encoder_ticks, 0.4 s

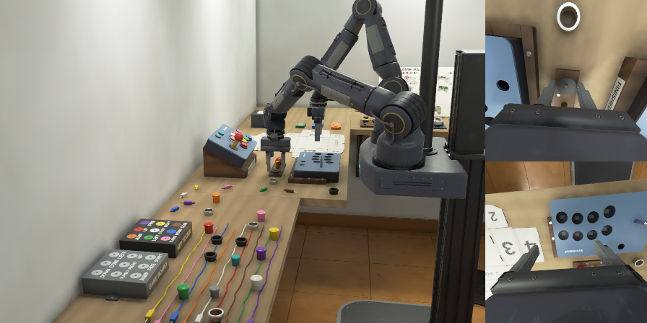R joints 12 19 -7 125 -31 34 6, 341 -315 127, 0 0 -100, -1 100 0, 110. L joints -29 82 14 60 -38 57 -31, 491 -160 27, 0 0 -100, 100 1 0, 43. Torso joints 568. Base. Camera 203 1849 640, 20 -94 -28, -98 -20 -2
2188,2264,1965,3467,1697,2431,2114,110,1719,2978,2212,2727,1620,2696,1693,43,568,0,0,2048

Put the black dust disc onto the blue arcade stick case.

2193,2265,1972,3463,1697,2434,2090,110,1718,2962,2218,2738,1620,2705,1697,33,568,0,0,2048
